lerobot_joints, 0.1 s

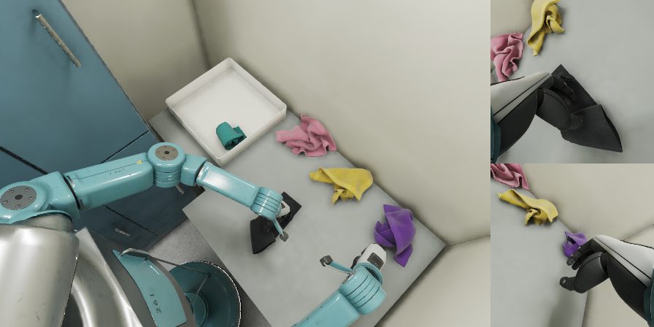R joints 34 10 1 92 10 -84 0, 582 -285 908, 0 0 -100, 100 -1 0, 29, tips 15 25 124, 21 69 125, 4 69 125. L joints 70 1 -85 67 54 -80 72, 474 -37 835, -44 -4 -90, -89 -8 44, 37, tips 15 -21 124, 21 -72 125, 4 -73 125. Torso joints 334. Base. Camera 323 -181 1744, 23 37 -90, 76 -64 -7
{"right_j1.pos": 34.3, "right_j2.pos": 9.9, "right_j3.pos": 0.9, "right_j4.pos": 92.3, "right_j5.pos": 9.9, "right_j6.pos": -83.6, "right_j7.pos": -0.1, "right_grip.pos": 30, "right_thumb_x.pos": 15.0, "right_thumb_y.pos": 24.9, "right_thumb_z.pos": 124.1, "right_index_x.pos": 20.8, "right_index_y.pos": 68.7, "right_index_z.pos": 125.2, "right_middle_x.pos": 4.0, "right_middle_y.pos": 68.6, "right_middle_z.pos": 125.0, "left_j1.pos": 69.5, "left_j2.pos": 1.1, "left_j3.pos": -85.1, "left_j4.pos": 66.6, "left_j5.pos": 53.6, "left_j6.pos": -80.0, "left_j7.pos": 72.4, "left_grip.pos": 38, "left_thumb_x.pos": 15.4, "left_thumb_y.pos": -20.7, "left_thumb_z.pos": 124.2, "left_index_x.pos": 21.2, "left_index_y.pos": -72.2, "left_index_z.pos": 125.4, "left_middle_x.pos": 4.2, "left_middle_y.pos": -72.7, "left_middle_z.pos": 125.2, "t1.pos": 334.0, "forward.pos": 0.0, "left.pos": 0.0, "turn_left.pos": 0.0}

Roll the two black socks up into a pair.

{"right_j1.pos": 34.3, "right_j2.pos": 9.9, "right_j3.pos": 0.9, "right_j4.pos": 92.3, "right_j5.pos": 9.9, "right_j6.pos": -83.6, "right_j7.pos": -0.1, "right_grip.pos": 30, "right_thumb_x.pos": 15.2, "right_thumb_y.pos": 25.1, "right_thumb_z.pos": 124.3, "right_index_x.pos": 20.7, "right_index_y.pos": 68.8, "right_index_z.pos": 125.2, "right_middle_x.pos": 4.4, "right_middle_y.pos": 69.1, "right_middle_z.pos": 124.9, "left_j1.pos": 69.6, "left_j2.pos": 1.2, "left_j3.pos": -85.1, "left_j4.pos": 66.8, "left_j5.pos": 53.5, "left_j6.pos": -80.0, "left_j7.pos": 72.5, "left_grip.pos": 38, "left_thumb_x.pos": 15.3, "left_thumb_y.pos": -20.6, "left_thumb_z.pos": 124.2, "left_index_x.pos": 21.3, "left_index_y.pos": -72.4, "left_index_z.pos": 125.3, "left_middle_x.pos": 4.3, "left_middle_y.pos": -73.4, "left_middle_z.pos": 125.4, "t1.pos": 334.0, "forward.pos": 0.0, "left.pos": 0.1, "turn_left.pos": 0.0}
